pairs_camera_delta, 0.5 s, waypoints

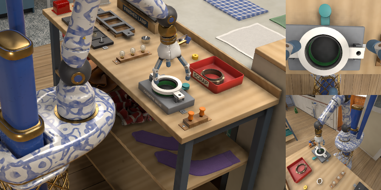R 107 -82 1827, 9 78 62, 9 61 -79, 118, tips 0 -66 147, 59 34 147, -58 33 147. Base. Camera 1099, 5 -82 -57

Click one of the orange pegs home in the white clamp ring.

position x=+30 y=+27 z=-53 rotation rx=+2.6 ry=+7.9 rz=-18.1 grip=-35 thumb thumb_x=+0 thumb_y=+12 thumb_z=+0 index index_x=-18 index_y=-11 index_z=-1 middle middle_x=+19 middle_y=-11 middle_z=-1
